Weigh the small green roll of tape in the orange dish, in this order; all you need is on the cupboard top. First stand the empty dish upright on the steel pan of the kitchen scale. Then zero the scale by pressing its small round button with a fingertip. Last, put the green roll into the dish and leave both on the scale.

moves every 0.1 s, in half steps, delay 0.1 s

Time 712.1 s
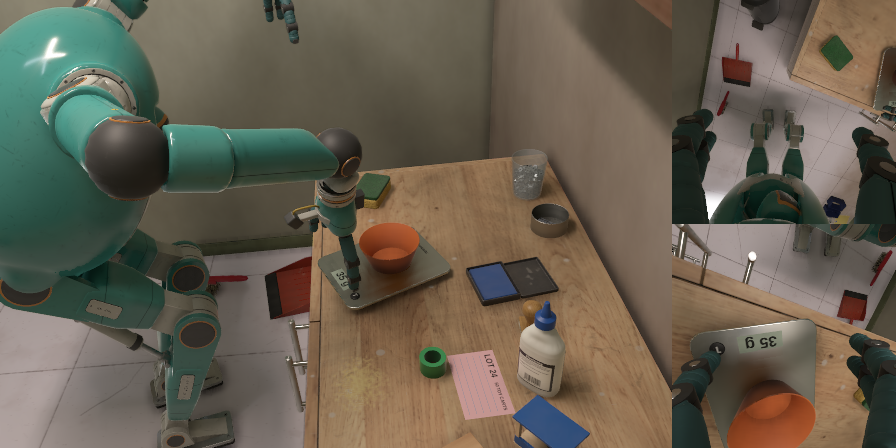C536 R482664459489596526461472588122t500430645i512569647m488569646e433579402 L464597551500600500531500405126t500575645i512426647m488426647e426550614

R499520503
R498518501498500501500
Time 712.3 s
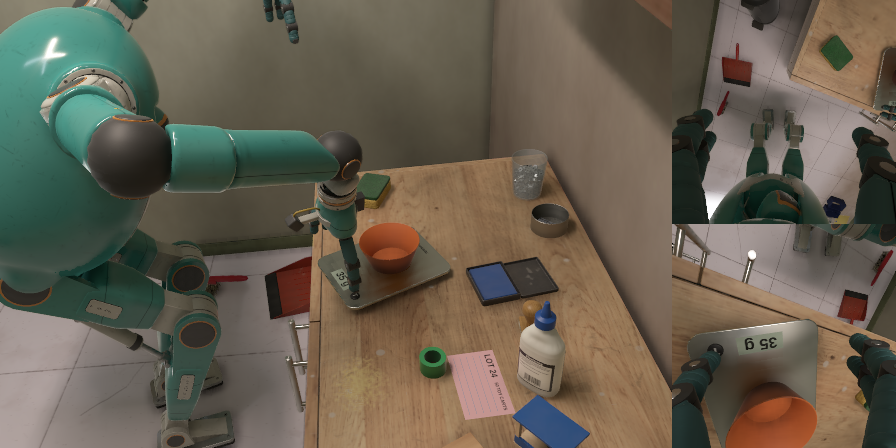C536 R482666459489596526461472588122t500430645i512569647m488569646e434579403 L464597551500600500531500405126t500575645i512426647m488426647e426550614

R500514500
R503512501
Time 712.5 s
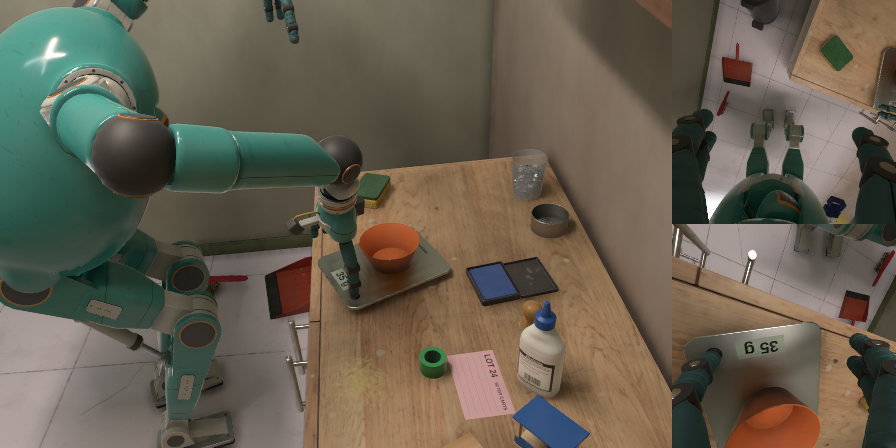C536 R482668459489596525461473588122t500430645i512569647m488569646e435579404 L464597551500600500531500405126t500575645i512426647m488426647e426550614

R500510500
Rt500501500
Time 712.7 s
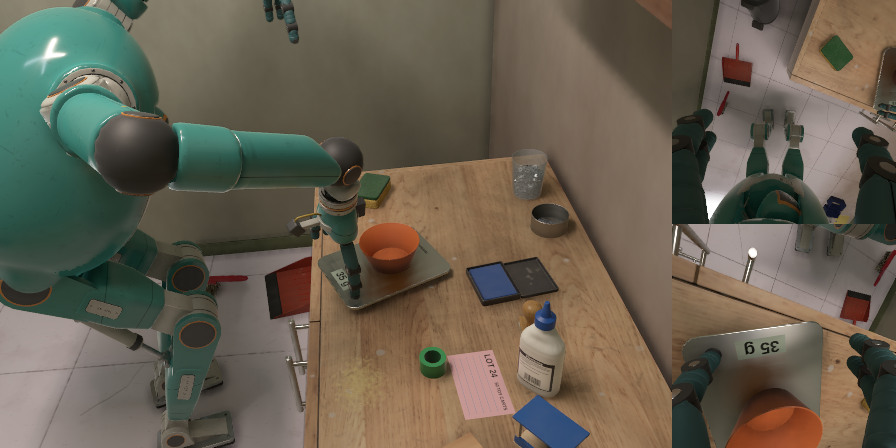C536 R482668459489596524461474588122t500430645i512569647m488569646e435579404 L464596551500600500531500405126t500575645i512426647m488426647e426550614

hold
hold
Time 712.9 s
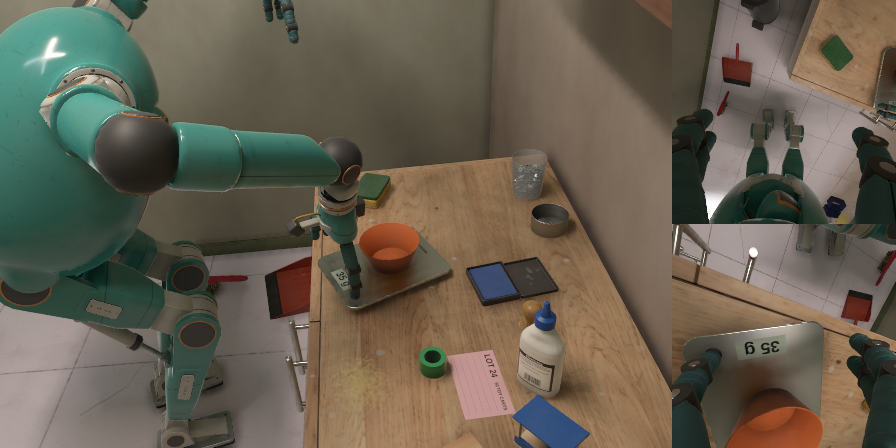C536 R482668459489597524461474588122t500430645i512569647m488569646e435579404 L464597551500600500531500405126t500575645i512426647m488426647e426550614

R498494501t500509500i500492500m500491500
R500480500500500500500t500513500i500488500m500487500
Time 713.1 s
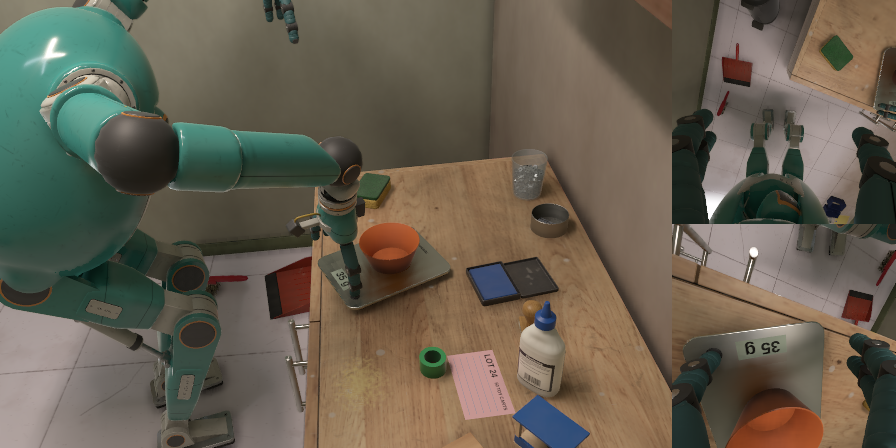C536 R482667459489597524461474588112t500435645i512564647m488564647e435579404 L464597551500600500531500405126t500575645i512426647m488426647e426550614

R503458497497500499500i500489500m500487500
R507444489495502498500t500507500i500489500m500488500
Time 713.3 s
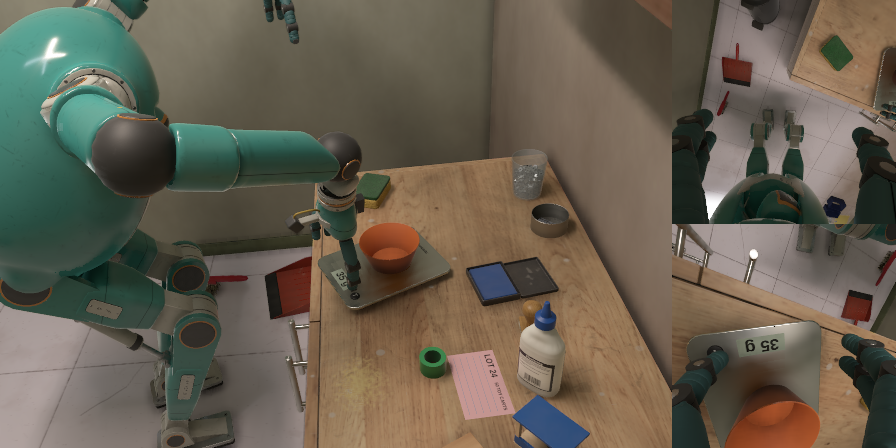C536 R482664459490597523461475589099t500441645i512558647m488557646e434579403 L464597551500600500531500405126t500575645i512426647m488426647e426550614

R517452472493502498500t500505500i500488500m500487500
R530472455492502496500t500504500i500488500m500489500
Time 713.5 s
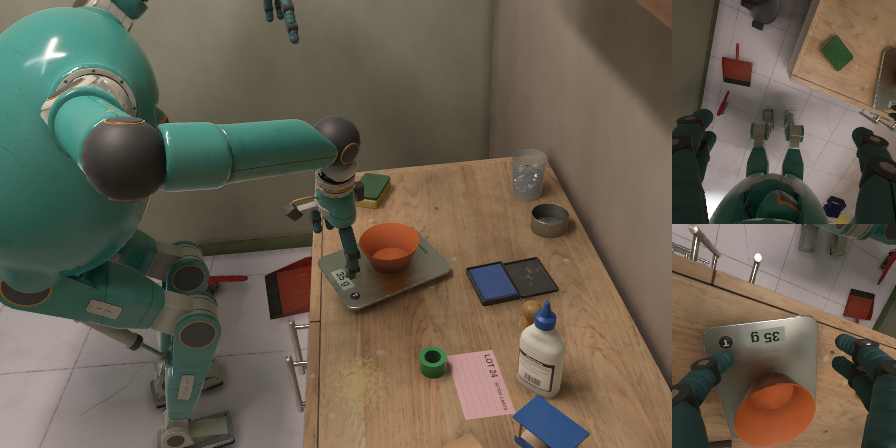C536 R483658456491598520462478590090t500444645i512552647m488550646e432580401 L464597551500600500531500405126t500575645i512426647m488426647e426550614

R542494435490502497500t500506500i500496500m500495500
R550508422490502495500t500507500i500495500m500497500
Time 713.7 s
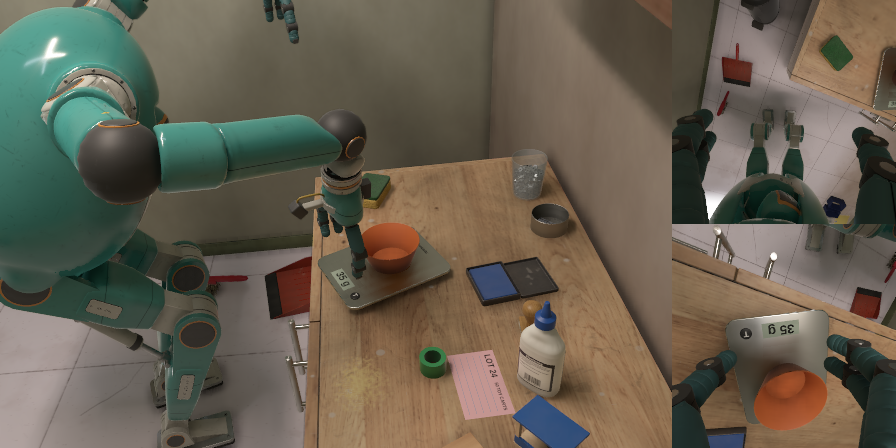C536 R488657449492598517462481591081t500447645i512546647m488545646e431580401 L464597551500600500531500405126t500575645i512426647m488426647e426550614

R555512418490502495500i500499500m500499500
R555514418490502495500t500500501i500496500m500495500
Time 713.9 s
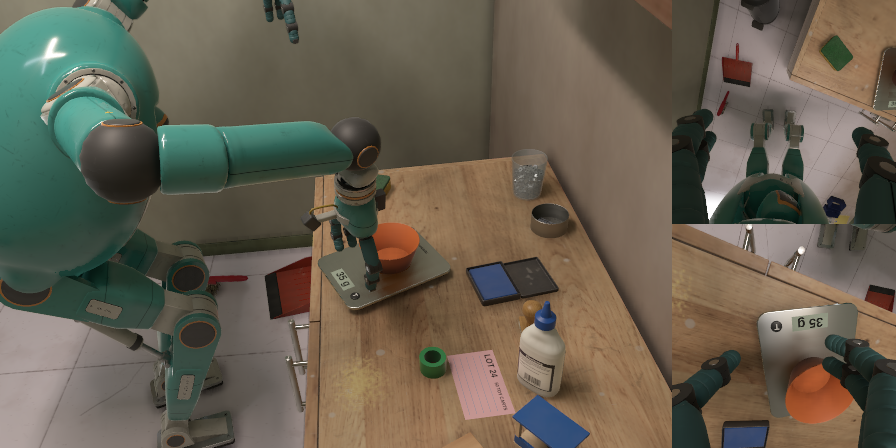C536 R494659440494599514463485592076t500451645i512545647m488544646e432580402 L464597551500600500531500405126t500575645i512426647m488426647e426550614

R554514416490502495500t500501500i500498500m500499500
R552514416490502495500t500504500
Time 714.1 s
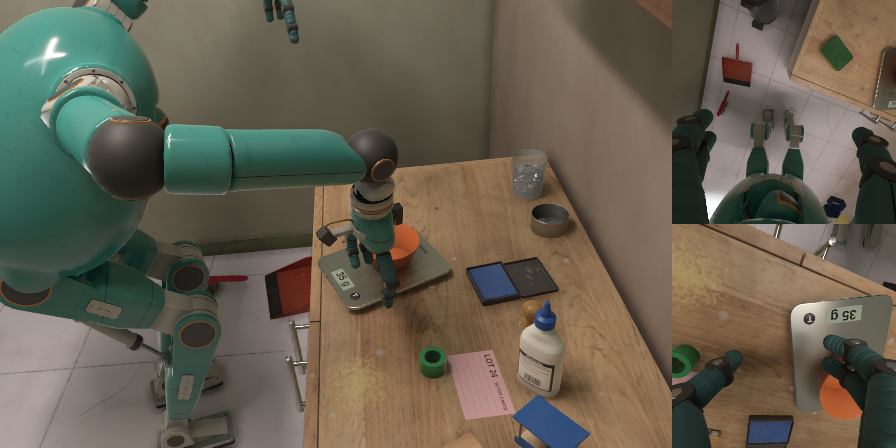C536 R500660431496599510463489592075t500451646i512544647m488542646e435579403 L464597551500600500531500405126t500575645i512426647m488426647e426550614

R553514418490502495500t500503500i500498500m500499500
R551514419488502496500t500506500i500495500m500496500
